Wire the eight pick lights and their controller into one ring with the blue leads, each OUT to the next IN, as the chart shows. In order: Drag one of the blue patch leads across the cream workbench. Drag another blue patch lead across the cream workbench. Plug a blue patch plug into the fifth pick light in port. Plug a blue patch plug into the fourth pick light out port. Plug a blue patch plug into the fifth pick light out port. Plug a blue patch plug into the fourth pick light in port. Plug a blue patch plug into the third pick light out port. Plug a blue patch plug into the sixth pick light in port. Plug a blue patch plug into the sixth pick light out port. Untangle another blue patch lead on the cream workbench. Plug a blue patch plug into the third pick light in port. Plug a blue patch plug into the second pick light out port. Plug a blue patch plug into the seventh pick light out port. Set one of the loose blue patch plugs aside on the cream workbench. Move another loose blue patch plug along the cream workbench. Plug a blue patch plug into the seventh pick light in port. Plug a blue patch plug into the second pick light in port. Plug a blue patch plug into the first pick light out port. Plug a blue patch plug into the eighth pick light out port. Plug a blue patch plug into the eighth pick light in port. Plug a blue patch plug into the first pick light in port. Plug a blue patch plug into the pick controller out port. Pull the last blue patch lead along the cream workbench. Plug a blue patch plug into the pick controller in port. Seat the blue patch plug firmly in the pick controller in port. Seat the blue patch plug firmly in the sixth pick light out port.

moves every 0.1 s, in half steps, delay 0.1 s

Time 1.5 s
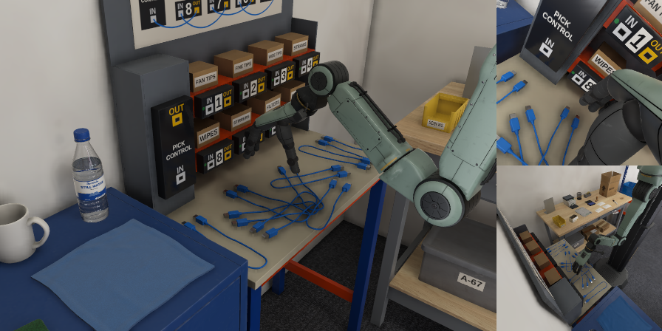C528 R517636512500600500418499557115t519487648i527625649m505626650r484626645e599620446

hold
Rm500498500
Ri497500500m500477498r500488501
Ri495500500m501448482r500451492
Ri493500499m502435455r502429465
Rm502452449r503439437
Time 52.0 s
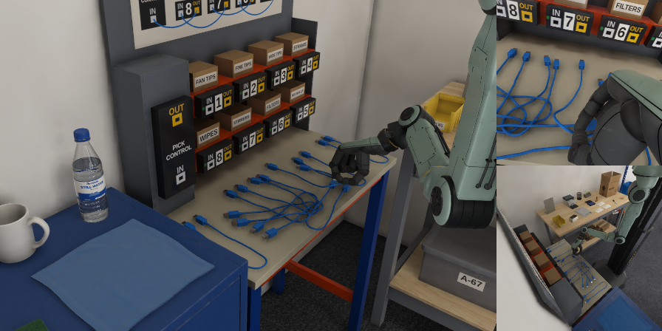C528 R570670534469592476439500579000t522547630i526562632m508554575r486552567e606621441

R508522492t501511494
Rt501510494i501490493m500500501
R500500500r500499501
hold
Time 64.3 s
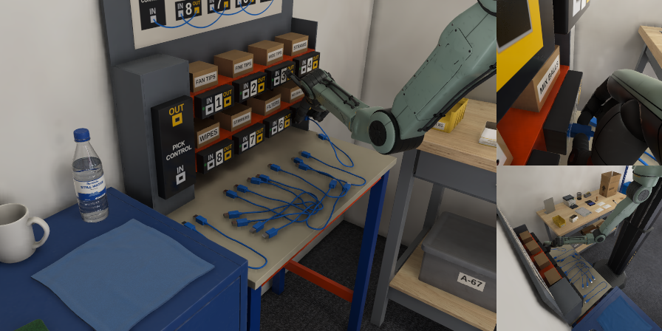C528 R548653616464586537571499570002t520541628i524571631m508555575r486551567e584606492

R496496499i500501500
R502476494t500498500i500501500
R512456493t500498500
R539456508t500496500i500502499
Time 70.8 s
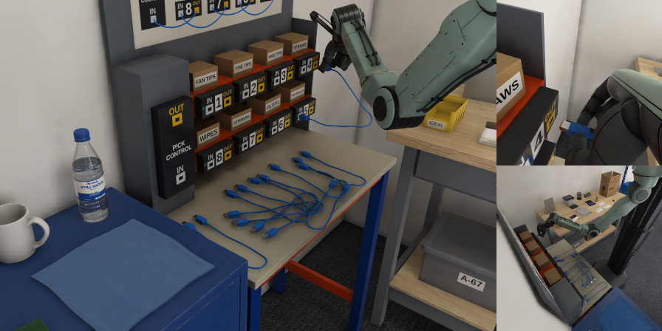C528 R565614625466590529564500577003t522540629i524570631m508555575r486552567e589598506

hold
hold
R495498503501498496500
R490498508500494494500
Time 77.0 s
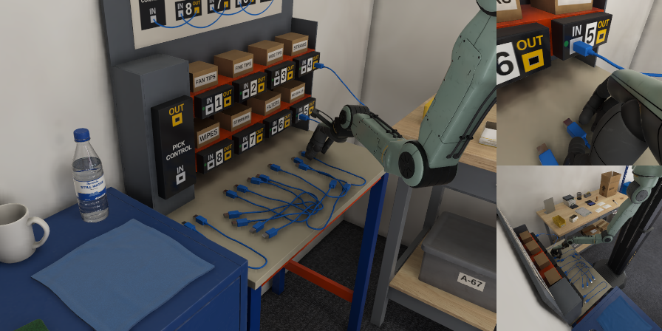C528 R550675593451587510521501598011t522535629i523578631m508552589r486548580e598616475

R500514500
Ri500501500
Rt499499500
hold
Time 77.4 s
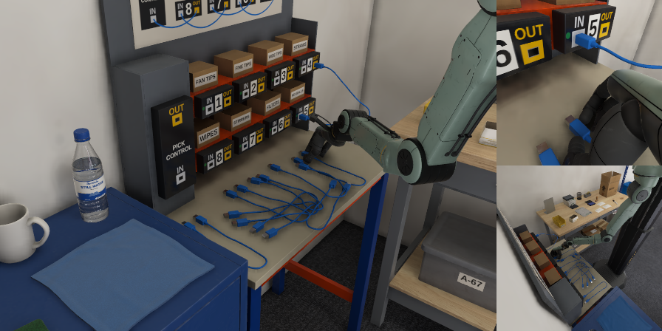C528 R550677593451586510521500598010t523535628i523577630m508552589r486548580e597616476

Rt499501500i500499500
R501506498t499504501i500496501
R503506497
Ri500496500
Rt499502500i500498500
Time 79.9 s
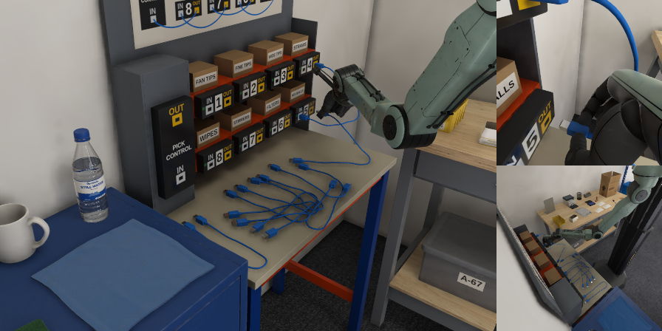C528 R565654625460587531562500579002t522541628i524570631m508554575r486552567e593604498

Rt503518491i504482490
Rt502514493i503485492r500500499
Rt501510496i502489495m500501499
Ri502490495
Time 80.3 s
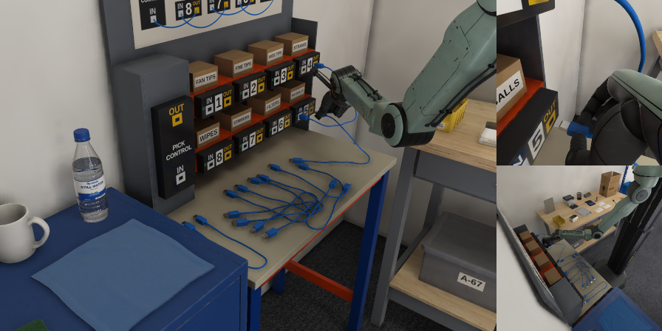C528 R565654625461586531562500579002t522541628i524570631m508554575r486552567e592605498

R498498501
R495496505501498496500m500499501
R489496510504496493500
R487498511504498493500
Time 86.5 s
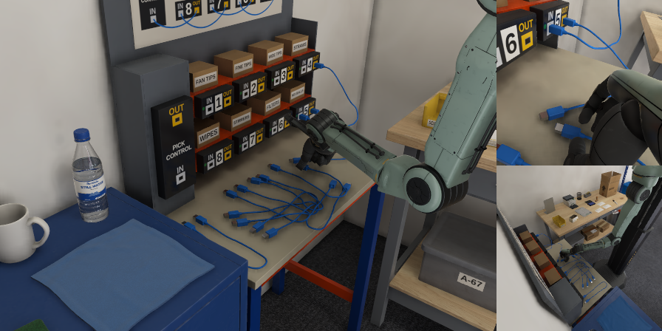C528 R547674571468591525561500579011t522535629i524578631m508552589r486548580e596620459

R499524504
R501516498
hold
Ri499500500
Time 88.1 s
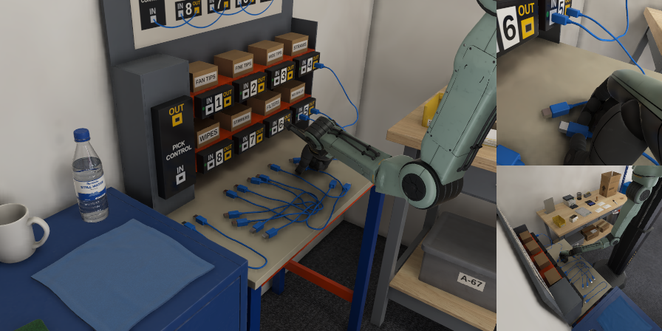C528 R547677573468591525561500579002t523539627i525570630m508552586r486548577e596619460

Rt501519491i503482490m500500496r500500497
Rt501518492m500500496r500500497
Rm500500496r500501497
R501500498m500500496r500501497
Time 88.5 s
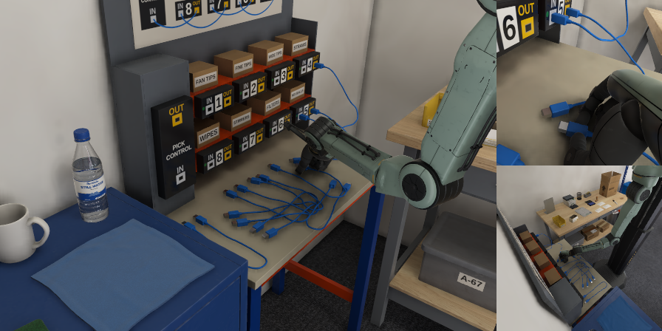C528 R547677573468591525561500579002t523540628i526569631m508552581r486549573e596619460

R501478498
R500450500t502516492i502484490m500500497r500501497
R500420500t501513494i501486492m500501497r500501497
R500404500t501511495i502488493r500501497
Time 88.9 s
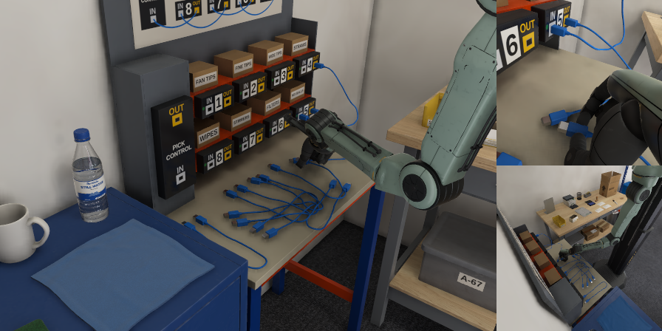C528 R547667573468591525561500579002t523540628i524570631m508553577r486550569e596620459

R502396509498502499500t501514494i503486492m500501498r500501498
R507396522t501516492i503485490m500501499r500501499
R515406543500502500500t502517491i503483489
R521418561500502500500t502518491i503482489
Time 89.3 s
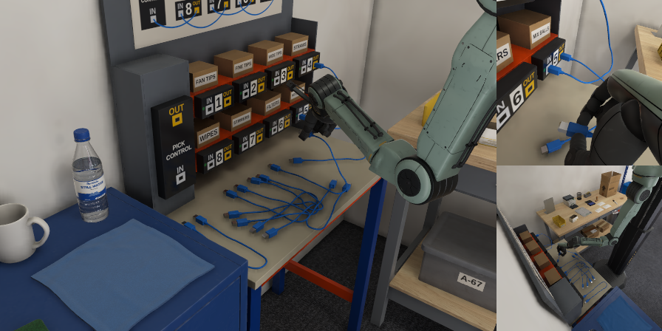C528 R549645578468591526562500578003t523540628i524570631m508554575r486551567e593618465

R525420571500504500500t502517492i503483490
R526422573500504500500t502512494i502487492m500500499r500501499
R525424571500504500500t501507497i499491495
R525422571501504498500
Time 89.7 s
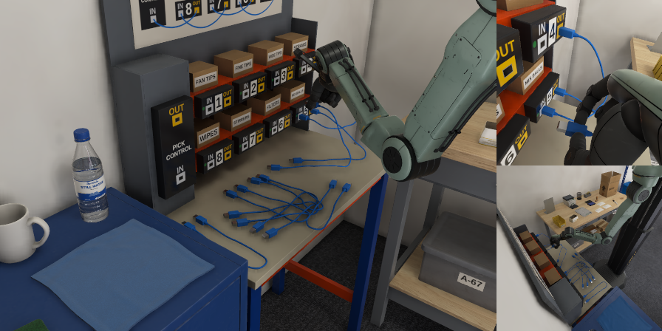C528 R555628593469591526565500576003t523540628i526569631m508554575r486552567e589612481

R522424572501504498500i500492495
R515432568500504500500m500500501r500500501
R493458558
R474486543500502500500
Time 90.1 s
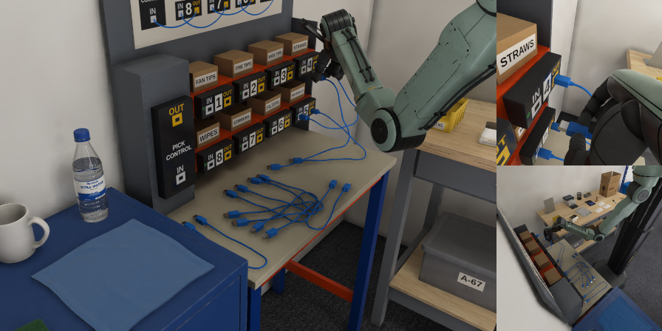C528 R557614608469591526566501575003t523539628i524570631m508554575r486552567e585604497

R478498521t501510496i502490495
Rt501512494i502488493
Rt501511495i502489494
Rt501508497i502492496
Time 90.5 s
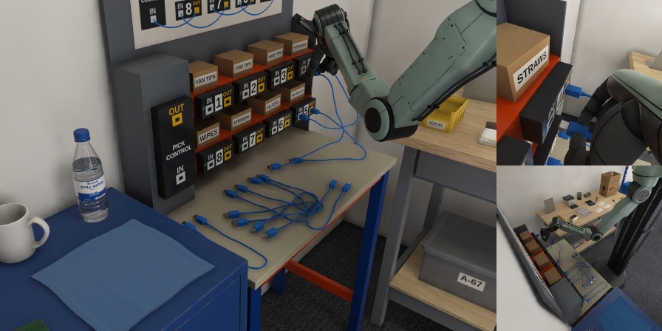C528 R555614611470592527567500574003t523540628i524569631m508554575r486552567e583602499

R500500500
hold
hold
hold
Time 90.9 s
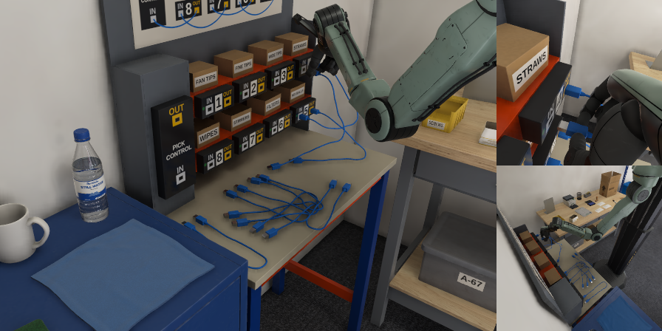C528 R554614611470591527567500574003t523540628i525570631m508554575r486552567e583602499

hold
hold
hold
hold
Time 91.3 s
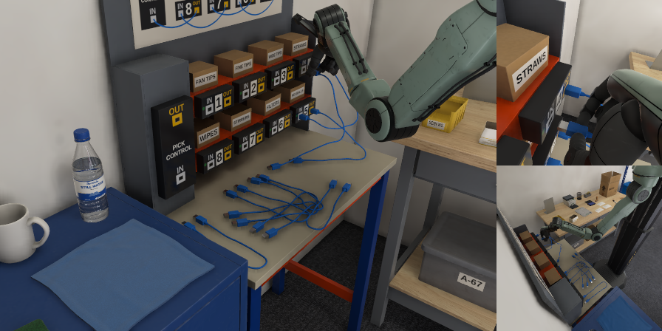C528 R555614611470591527567500574003t523540628i525570631m508554575r486552567e583602499

hold
hold
hold
R495498505501500496500
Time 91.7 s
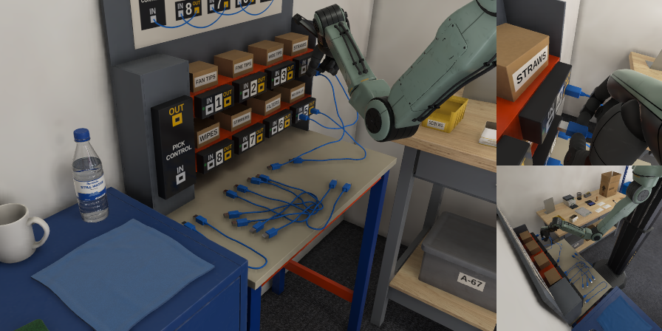C528 R555614611470591527567500574003t523540628i525570631m508554575r486552567e583602499

R490498508502500494500
R489498510502500494500
R489498510
R490498508502502499500
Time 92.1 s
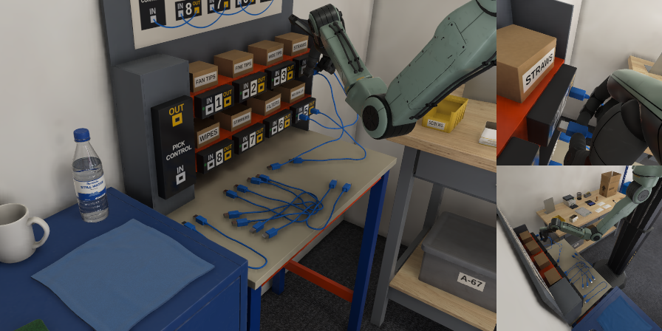C528 R552614613473592528567497575003t523540628i525570631m508554575r486552567e581600501

R492498506
R495500503500500500500
Rt501509497i501491495
R498500501t501511495i501489493
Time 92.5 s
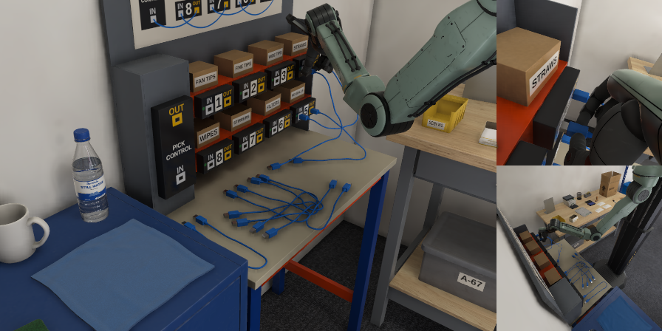C528 R552614614473592528567497574003t523540628i525570631m508554575r486552567e581599501

Rt502513494i502487492
Rt502515493i503485491
Rt503516492i504484490
R498500501t503518491i504482489
R493500504499502502500
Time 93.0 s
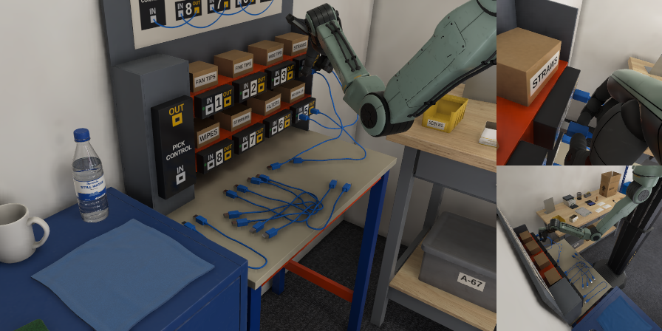C528 R551614614473592528567497574003t523540628i524570631m508554575r486552567e580599501

R490500506
R488500507499502504500
R485500509499504504500
R483498510499504504500
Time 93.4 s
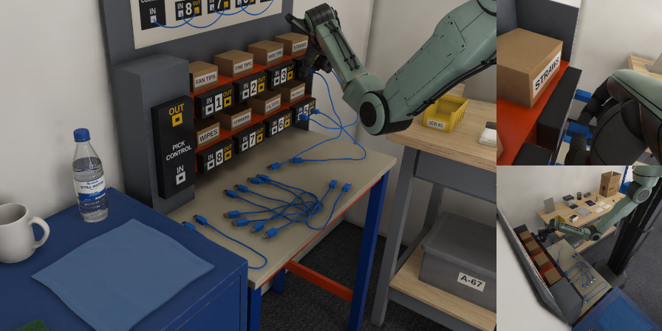C528 R550614615472592528569499573003t522540628i524570631m508554575r486552567e580598502

R480498511499502504500
R479500511499502504500
R479500511499502504500
hold
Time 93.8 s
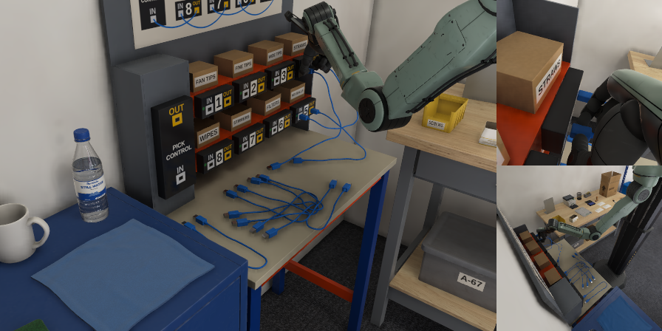C528 R549613616470591528571501571002t520540628i524570631m508554575r486552567e579597504

R486500507
hold
hold
hold
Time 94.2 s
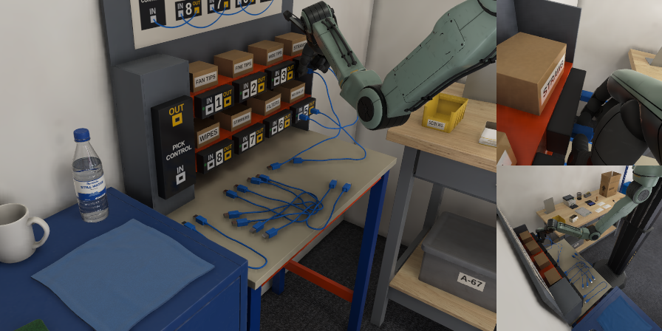C528 R548613616469591528571502571002t520540628i524570631m508554575r486552567e579597504

R492500500t505514494i503486491
R494500498t502505498i501495497
R496500499t500499500i500501500
R497496497
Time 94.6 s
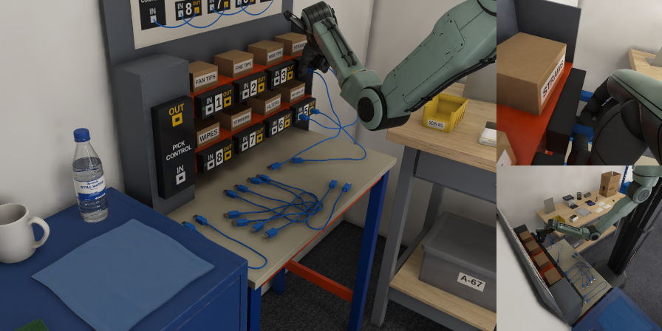C528 R548613616469591528571502571003t520540628i524570631m508554575r486552567e579597504

R502476494t500498500
R508456486t500498500i500500499
R501456457t500496500i500501499
R487470430t501494500i499507499m500499505r500498504
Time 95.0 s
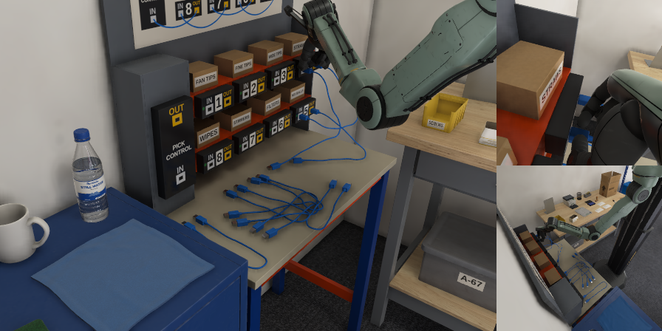C528 R549607614469591529571502571005t520538628i524572631m508554576r486552567e579597503

R478494420500492500500t501496501i499506500m500499507r500499506
R476518425500484500500t502499501m500500507r500499506
R481540445498474501500m500500507r500499506
R488552466498466501500m500500506r500498505
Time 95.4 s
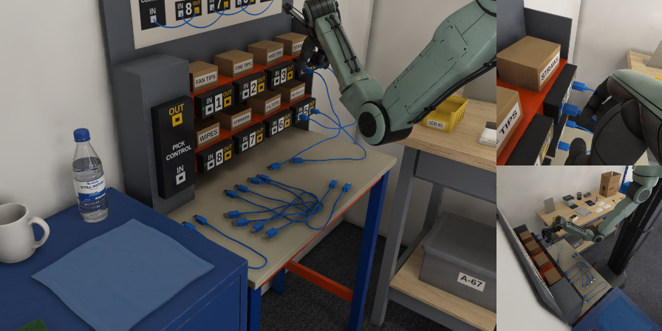C528 R544607597467590527564501577012t521534629i523578631m508553583r486551573e580605492

R492554475499464504500m500499506r500498505
R490554475501464504500
R488554474501464504500
R488552474501464504500r500500501
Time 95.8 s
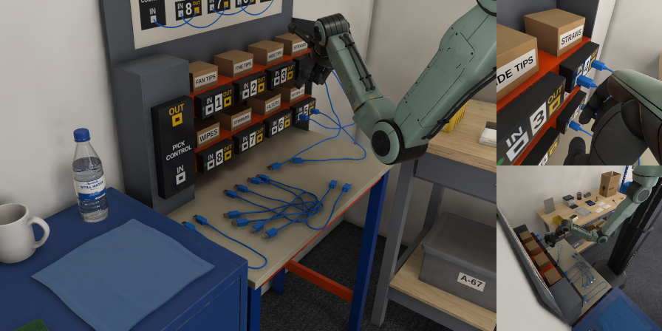C528 R541619591459590516541502591011t522535629i523578631m508552589r486549579e588611484

R490552475501462504500
R490554475501462504500
R490554477501464504500
R490554477501464504500
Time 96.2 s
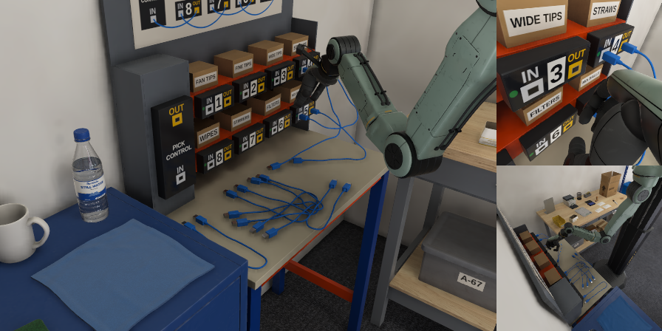C528 R538631585454589504514502599011t522535629i523578631m508552589r486549580e593614478

R488554474501464504500
R488554474501464504500
R490554475501464502500
R490554477501464502500
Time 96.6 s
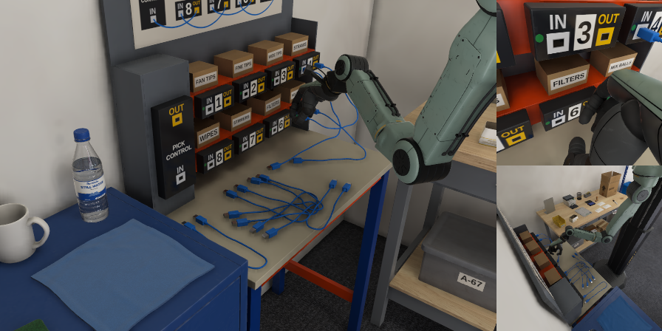C528 R535643579453588492486502599011t522535629i523578631m508552589r486549580e596616475

R488552476499464504500
R488552476499464504500
R488558476501466504500
R490564477501468504500
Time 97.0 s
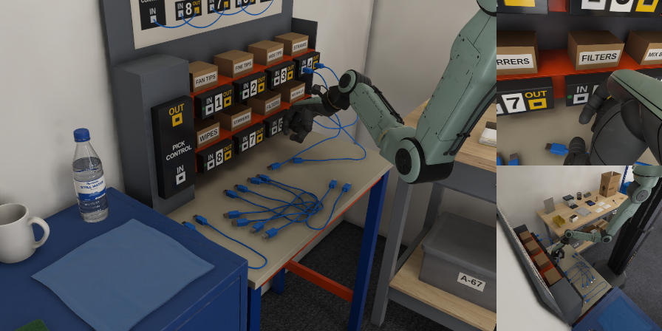C528 R533654573456587479459501591011t522535629i523578631m508552589r486549580e597615477

R494562484499480502500
R498552493500492500500
R499530498
R500510500
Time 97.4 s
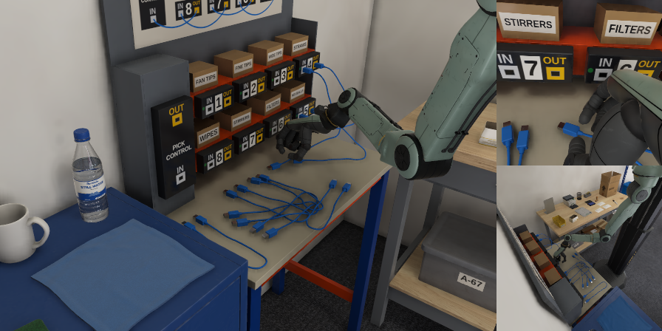C528 R531667570458587473447500585011t522535629i523578631m508552589r486549580e597615479

R500500500500500500500
hold
hold
R495504503503506497500
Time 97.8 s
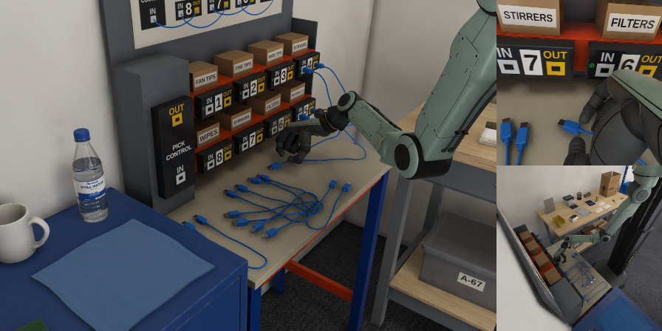C528 R531667570458587473447500585011t522535629i523578631m508552589r486549580e597614479

R488508505504514491500
R484512504506518487500
R482512506506520487500
R482514506506520487500
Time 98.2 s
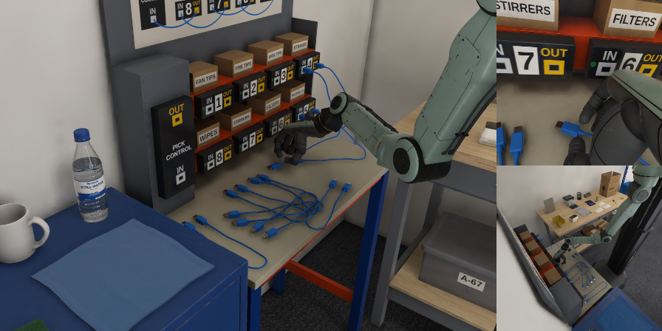C528 R528670571462591481458501591011t522535629i523578631m508552589r486549580e595615476

R483514508508518486500
R484518506507518487500
R486522505505516489500
R491528502504510493500
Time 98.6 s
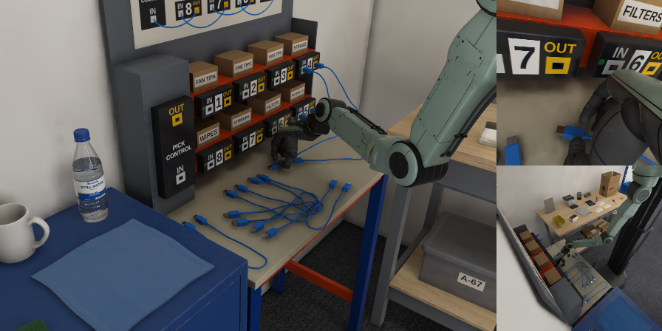C528 R525674573469594490471501596011t522535629i523578631m508552589r486549580e592616474

R495526503
R502518501
hold
hold
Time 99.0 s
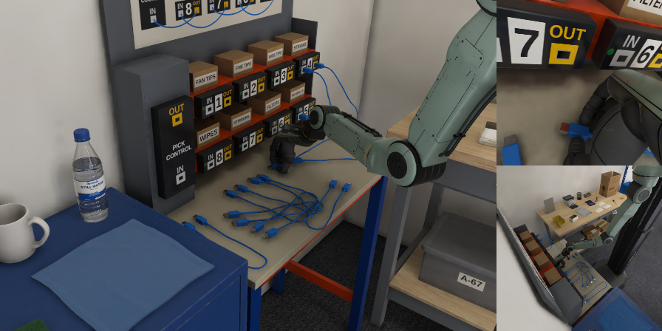C528 R525677574470595491472500596011t522535628i523578630m508552589r486549580e591616474

R501504498
hold
hold
Rt500499501
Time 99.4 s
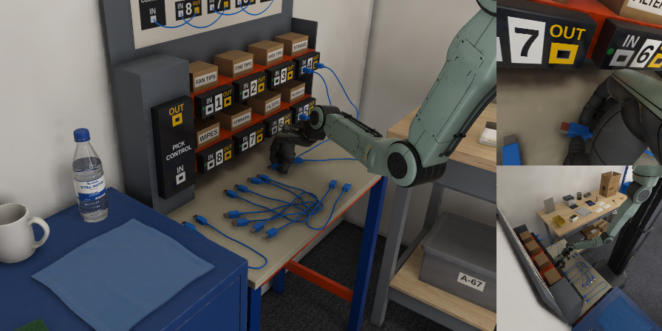C528 R525677574470595492472500596010t522535628i523578630m508552589r486549580e591616474

hold
Rt500501500i500499500
R502504501t500504500i501495500
R504504501
Ri501495500
Ri500495500
Rt499501500i500495500
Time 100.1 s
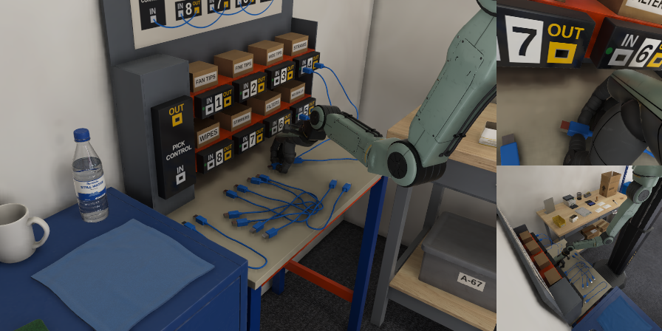C528 R525677574470595491472500596004t523539628i524572631m508552589r486549580e592616474

R502500499i500497499
R505478495500502500500t501508496i502491495m500500497r500500497
R508456492500506500500t501515492i503486491m500499496r500500496
R508454494500516500500t502515493i503486492
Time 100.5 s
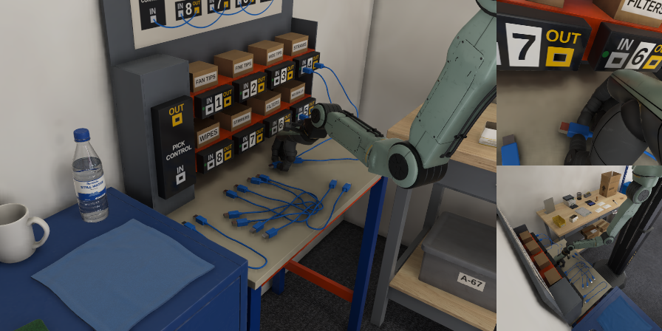C528 R526673573469595492475500597002t523540628i524570630m508552587r486549577e592616472

R508468492498528499500t501516493i503484492m500500496r500500497
R506476493498534499500t501517492i503483490m500500496r500500497
R505478495501536498500t501518491i503482489m500500496r500500497
R505478495501536498500t501519490i502481488m500500496r500501497
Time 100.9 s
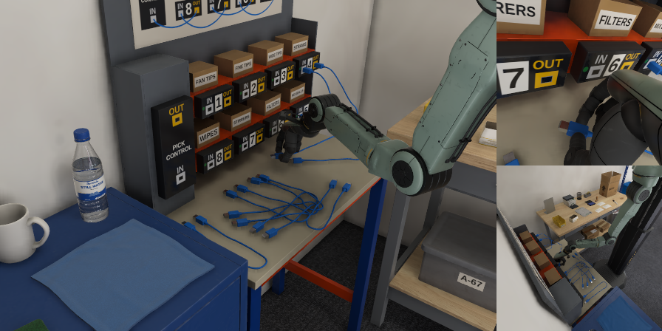C528 R528666572469595500499500600001t523540628i527570631m508552582r486549573e593618467

R507474498500536500500m500500496r500501497
R514454508500536500500m500500496r500501497
R524432519500534500500
R529416530498532499500m500501498r500501497
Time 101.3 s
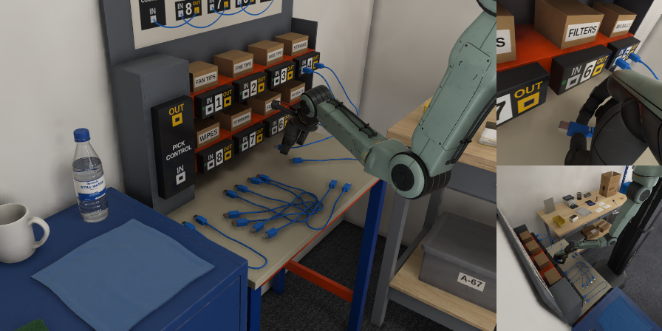C528 R531656574469595509526500597001t523540628i526570631m508552578r486550570e591617467

R534412536499530498500
R535408538499528498500
R533410538499528498500m500502499r500501499
R533408538501528498500
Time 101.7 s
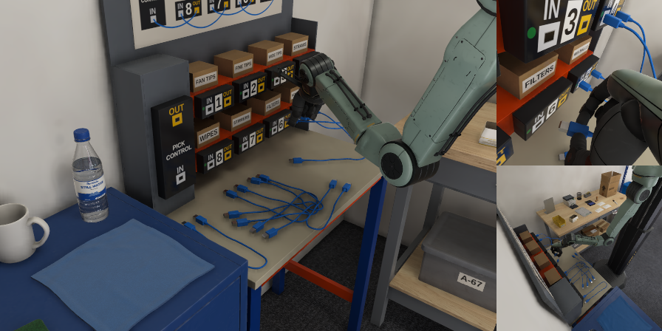C528 R539636582472595515547500588002t523540628i526570631m508553576r486551568e586614476

R533408538500528500500
R529408539498528499500
R522416541499526498500
R499448541499518498500
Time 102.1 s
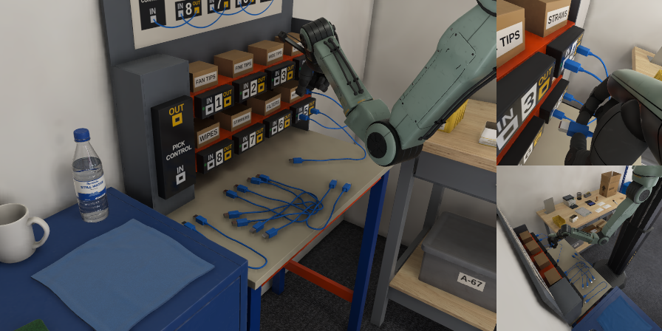C528 R546617591475595521565500576002t523540628i526570631m508554576r486552567e580607488

R478478538499508498500t502517491i502482489
R478494521t502516493i502484491
Rt502516492i502483490
Ri501484491
